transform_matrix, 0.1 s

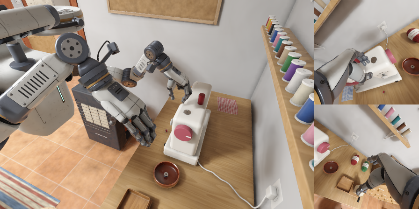R 529 -79 453, 0 0 -100, 100 0 0, 96, tips 15 -12 123, 21 106 124, 4 106 125, -13 107 122, -28 104 102. L 567 241 347, 6 0 -100, -99 -11 -6, 30, tips 15 -25 124, 24 -70 125, 6 -69 125, -10 -40 66, -21 -39 59. Camera 703 -331 774, -29 72 -63, 92 39 2
right matrix: 0.000 1.000 -0.001 0.529 1.000 0.000 0.001 -0.079 0.001 -0.001 -1.000 0.453; gripper: 0.096; thumb: 0.015 -0.012 0.123; index: 0.021 0.106 0.124; middle: 0.004 0.106 0.125; ring: -0.013 0.107 0.122; little: -0.028 0.104 0.102
left matrix: 0.108 -0.992 0.060 0.567 -0.994 -0.108 0.003 0.241 0.003 -0.060 -0.998 0.347; gripper: 0.030; thumb: 0.015 -0.025 0.124; index: 0.024 -0.070 0.125; middle: 0.006 -0.069 0.125; ring: -0.010 -0.040 0.066; little: -0.021 -0.039 0.059

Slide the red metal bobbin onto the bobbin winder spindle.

right matrix: 0.000 1.000 0.000 0.529 1.000 0.000 0.000 -0.078 0.000 0.000 -1.000 0.453
left matrix: 0.228 -0.972 0.051 0.525 -0.974 -0.228 0.008 0.261 0.003 -0.051 -0.999 0.324; gripper: 0.031; thumb: 0.015 -0.024 0.124; middle: 0.006 -0.070 0.125
